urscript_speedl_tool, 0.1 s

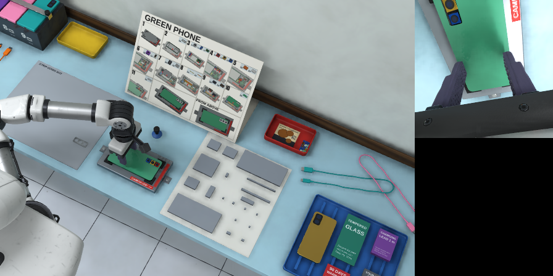R -186 1573 857, 0 100 0, -46 0 -89, 50. Base. Camera 1627, 3 86 50, 100 -4 0

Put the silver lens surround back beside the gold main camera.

speedl(in_tool([-0.210, 0.015, -0.010, 0.00, 0.00, 0.00]), a=5)
rq_move(186)
set_base([0.000, 0.000, 0.00])
